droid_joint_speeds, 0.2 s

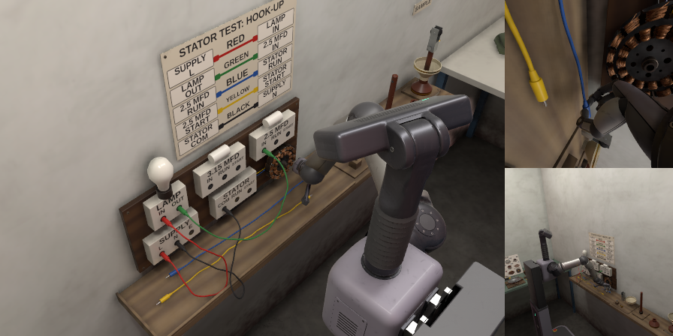R joints 114 32 3 92 35 39 -90, 527 -410 39, -6 -66 -75, 100 -1 -7, 2, tips 15 28 90, 16 48 92, 5 37 53, -8 36 47. Torso joints 822. Base. Camera -167 515 1181, 52 -50 -70, -70 -71 -1

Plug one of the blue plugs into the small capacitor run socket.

[0.54, 0.21, -0.46, -0.03, -0.03, -0.47, -0.25, 1.00, 0.000, 0.000, 0.000, 0.000, 0.000, 0.000, 0.000, 0.000, 0.000, 0.000, 0.000, 0.000, 0.000, 0.000, 0.000, 0.00]
